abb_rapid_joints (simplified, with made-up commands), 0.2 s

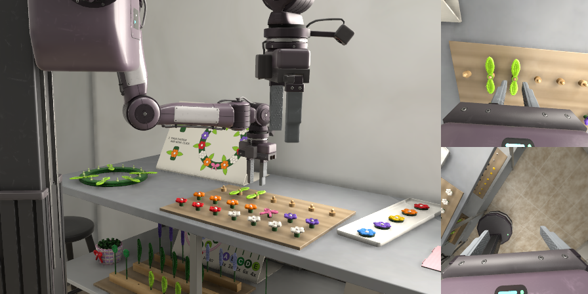R joints -30 120 23 122 -67 16 139, 393 -328 331, 0 0 -100, 0 -100 0, 110. L joints 6 2 15 85 14 -90 18, 463 350 68, 0 0 -100, 74 -67 0, 32. Torso joints 850. Base. Camera 236 -1038 434, 8 98 -18, 100 -8 1
T_ROB_R: MoveAbsJ [-30.4,120.0,22.9,122.3,-66.7,15.6,139.3], v10, fine, tool0;
T_ROB_R: g_MoveTo 110.0;
T_ROB_L: MoveAbsJ [5.9,1.5,15.3,84.5,14.0,-90.5,18.1], v10, fine, tool0;
T_ROB_L: g_MoveTo 32.2;
Set_torso [849.6];
Set_base [0.0,0.0,0.0];

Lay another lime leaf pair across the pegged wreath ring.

T_ROB_L: MoveAbsJ [6.1,1.2,15.8,82.6,13.8,-88.8,17.9], v60, fine, tool0;
Set_base [0.0,-0.1,0.0];
